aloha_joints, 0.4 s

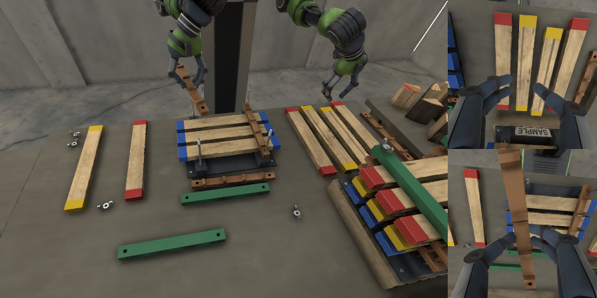R joints -16 -12 124 -43 -111 -100, 370 -207 261, 0 0 -100, -17 99 0, 18, tips 0 -18 144, 12 17 146, -12 19 145. L joints 2 -10 109 -40 -95 -97, 394 301 180, 0 0 -100, 0 100 0, 35, tips 0 27 146, 12 -25 146, -12 -25 147. Torso joints 825. Base. Camera 965 -222 629, -64 14 -75, 19 98 3
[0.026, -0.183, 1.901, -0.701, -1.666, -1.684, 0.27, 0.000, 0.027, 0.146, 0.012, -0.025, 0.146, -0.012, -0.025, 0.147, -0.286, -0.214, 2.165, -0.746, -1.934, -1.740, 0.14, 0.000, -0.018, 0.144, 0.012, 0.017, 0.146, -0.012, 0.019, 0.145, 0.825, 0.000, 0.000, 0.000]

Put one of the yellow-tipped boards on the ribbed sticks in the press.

[0.050, -0.114, 1.662, -0.696, -1.532, -1.582, 0.52, 0.000, 0.043, 0.146, 0.012, -0.041, 0.147, -0.012, -0.041, 0.147, -0.284, -0.159, 2.010, -0.721, -1.949, -1.543, 0.02, 0.000, 0.000, 0.137, 0.012, -0.004, 0.136, -0.012, 0.008, 0.142, 0.825, 0.000, 0.000, 0.000]
